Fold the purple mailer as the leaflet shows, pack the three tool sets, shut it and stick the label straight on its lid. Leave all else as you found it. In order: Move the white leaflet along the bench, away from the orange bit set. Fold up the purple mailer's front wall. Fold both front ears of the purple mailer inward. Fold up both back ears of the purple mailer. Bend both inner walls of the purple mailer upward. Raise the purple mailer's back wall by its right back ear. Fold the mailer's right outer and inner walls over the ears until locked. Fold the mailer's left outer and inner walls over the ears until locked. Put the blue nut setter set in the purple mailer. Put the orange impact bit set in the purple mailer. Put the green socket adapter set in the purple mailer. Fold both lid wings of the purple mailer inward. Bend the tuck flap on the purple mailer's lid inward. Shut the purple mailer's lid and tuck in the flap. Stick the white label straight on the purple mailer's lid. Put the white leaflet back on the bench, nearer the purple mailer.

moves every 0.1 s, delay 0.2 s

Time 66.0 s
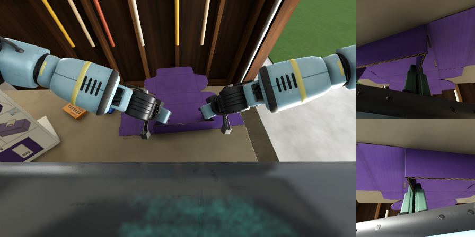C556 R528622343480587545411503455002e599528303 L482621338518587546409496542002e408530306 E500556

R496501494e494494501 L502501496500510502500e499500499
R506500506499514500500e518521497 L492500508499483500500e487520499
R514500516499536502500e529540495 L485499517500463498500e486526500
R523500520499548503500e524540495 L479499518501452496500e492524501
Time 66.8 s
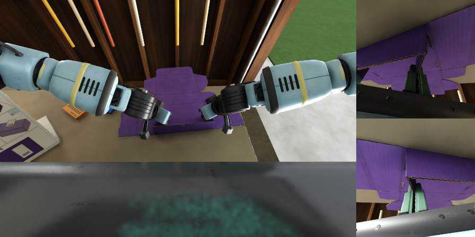C556 R528622343481587545410503457002e602534302 L481621338515587546407497536002e406534306 E500556

R510501501500516501500 L491500500501484499500
L498500500
hold
hold
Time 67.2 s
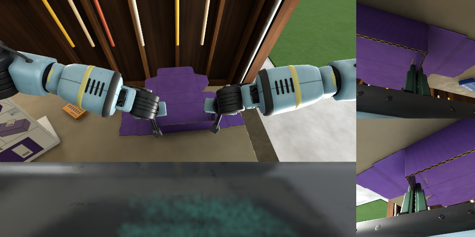C556 R537622345504587550400499510002e602539303 L472620340493587549401501484002e407538307 E500556

hold
hold
L500500501
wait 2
R500499499500500501522 L500498500500500500522
R499496497 L500495498
R499486492500500500500 L501487492
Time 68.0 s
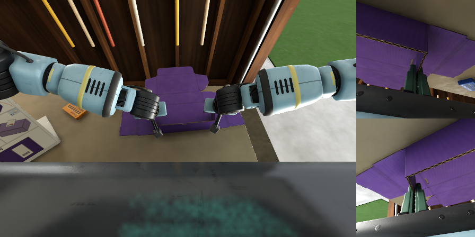C556 R538622345505587550401499511002e602539303 L472620340493587549401501483002e407538307 E500556

R498478487 L502478487
R498471483 L503471483
R498472483 L503471483
R499482490 L501482490
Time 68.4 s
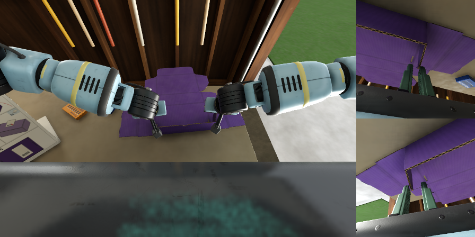C556 R537616342504587550401499511024e603536302 L472615337493587549401501483021e406535306 E500556

R500494497 L500495497
R500500500 L500501500
hold
R501500499499502501530 L500500499499497499530
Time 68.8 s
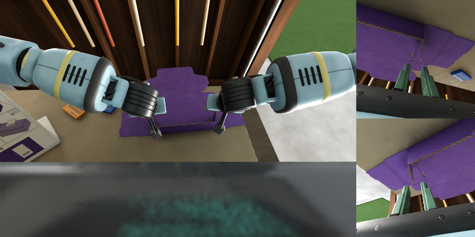C556 R537608337504587550401499511024e605531301 L473607333493587549401501483024e405530306 E500556

R504501497494513508500 L497501495496485492500
R507502496489526514500 L493502491492472485500
R509503495487532517500e513506492 L491503489490465481500e480512492
R508502495487532518500e515506490 L492503488489465480500e479511491
